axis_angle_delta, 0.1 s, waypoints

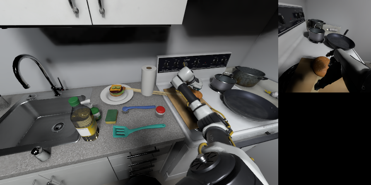R 384 -741 105, 29 -34 -90, -61 -79 10, 72, tips 15 -12 123, 15 106 123, 7 44 74, -10 40 66, -21 39 59. Base. Head -33 37. Camera 80 -54 551, 65 -43 -63, -54 -84 1

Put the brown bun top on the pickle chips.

position: -2.1 -2.8 -0.8; rotation: 0.41 -0.07 -0.91 6.6; gripper: 7.2; thumb: 0.0 0.1 0.0; index: 0.0 0.0 0.1; middle: 0.0 0.0 0.0; ring: 0.0 0.0 0.0; little: 0.0 0.0 0.0
base: 0.0 0.0 0.0
head: 0.2 0.0
